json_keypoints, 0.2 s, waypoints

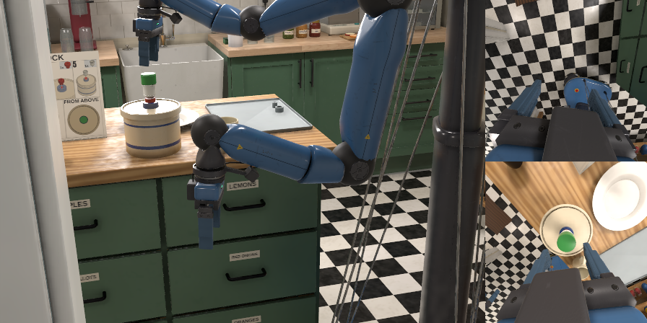R 743 -234 285, 10 -1 -99, -3 -100 0, 65. L 423 354 32, 4 2 -100, 9 -100 -1, 94. Base. Camera 109 1520 638, 19 -92 -35, -98 -19 -3
{"right": {"points": [730.4, -233.2, 404.1, 743.9, -191.2, 284.6, 741.4, -276.6, 284.8]}, "left": {"points": [418.9, 352.1, 151.8, 428.5, 297.3, 31.1, 418.3, 410.9, 32.6]}, "base": [0.0, 0.0, 0.000]}

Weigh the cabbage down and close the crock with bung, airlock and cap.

{"right": {"points": [700.7, -233.3, 409.2, 731.1, -188.8, 292.7, 728.4, -279.9, 292.8]}, "left": {"points": [418.7, 351.8, 152.0, 428.3, 297.1, 31.3, 418.1, 410.6, 32.9]}, "base": [0.0, -0.1, 0.000]}
